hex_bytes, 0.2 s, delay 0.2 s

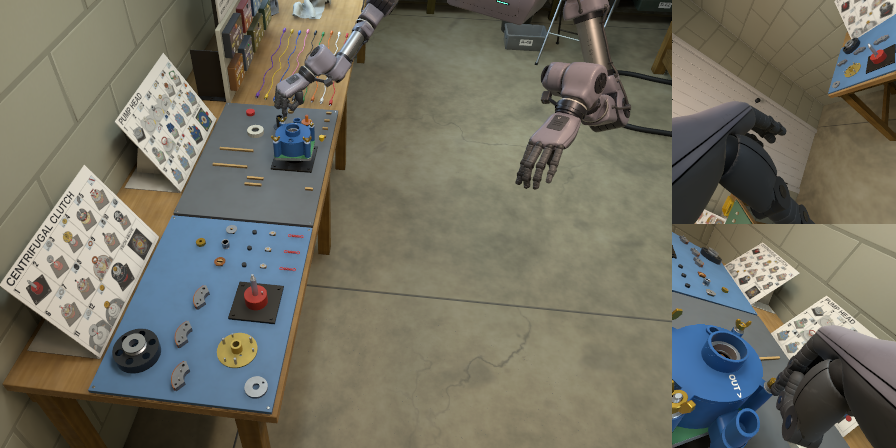R -172 1085 1628, -25 96 -15, -81 -29 -51, 0, tips 21 44 81, 21 50 125, 5 43 74, -11 40 66, -27 38 60. L 450 807 973, 0 94 -33, 77 21 61, 96, tips 15 12 123, 26 -105 124, 5 -106 125, -16 -106 122, -40 -102 103. Base. Camera 1213, 0 70 71, 100 0 0

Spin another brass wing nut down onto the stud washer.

7BB837781800800800FFF8008008007FB7D07E9800800800800800800800800800800800800800800800000800800800800800800800800800800800800800800800800800800
